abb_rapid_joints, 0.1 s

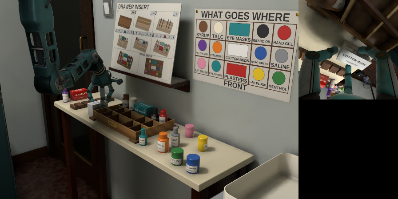R joints -41 -2 110 -9 -69 -155, 351 240 872, -5 13 -99, -95 -32 0, 61, tips 0 -39 152, 34 19 152, -34 19 153. Torso joints 760. Base. Camera -54 -1131 1335, 41 86 -31, 90 -44 -1
MoveAbsJ [-41.1,-1.6,109.8,-8.9,-68.7,-154.5], vmax, fine, tool0;
g_MoveTo 60.8;
Set_thumb [0.0,-38.6,152.4];
Set_index [33.5,19.4,152.2];
Set_middle [-33.6,19.4,152.7];
Set_torso [759.9];
Set_base [0.0,0.0,0.0];

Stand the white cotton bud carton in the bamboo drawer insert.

MoveAbsJ [-41.1,-1.6,109.9,-9.0,-68.7,-154.5], vmax, fine, tool0;
g_MoveTo 49.2;
Set_thumb [0.0,-33.6,152.4];
Set_index [27.5,15.8,152.2];
Set_middle [-28.6,16.4,152.7];
Set_base [-0.1,0.0,0.0];
